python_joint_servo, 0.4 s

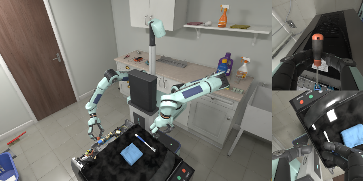R joints -69 -33 98 105 17 93 -23, -388 -348 1091, 0 16 -99, -87 49 8, 31, tips 0 -28 159, 15 26 160, -15 25 160. L joints 15 -65 -133 94 -113 71 57, -584 174 830, -35 -61 -72, 94 -18 -30, 23, tips 0 23 176, 15 -22 177, -15 -22 178. Torso joints 541. Camera -961 -733 1869, 59 60 -54, 69 -73 -6
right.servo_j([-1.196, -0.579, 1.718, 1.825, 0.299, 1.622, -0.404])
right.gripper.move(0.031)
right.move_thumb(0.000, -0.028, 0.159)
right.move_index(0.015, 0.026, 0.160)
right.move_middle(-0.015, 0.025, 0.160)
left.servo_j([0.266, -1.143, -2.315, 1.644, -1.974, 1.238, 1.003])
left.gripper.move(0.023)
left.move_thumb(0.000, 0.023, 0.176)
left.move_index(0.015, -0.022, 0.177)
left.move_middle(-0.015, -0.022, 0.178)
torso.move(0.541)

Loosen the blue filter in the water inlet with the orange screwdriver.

right.gripper.move(0.030)
right.move_thumb(0.000, -0.027, 0.159)
left.gripper.move(0.008)
left.move_thumb(0.000, 0.008, 0.170)
left.move_index(0.015, -0.008, 0.172)
left.move_middle(-0.015, -0.012, 0.174)
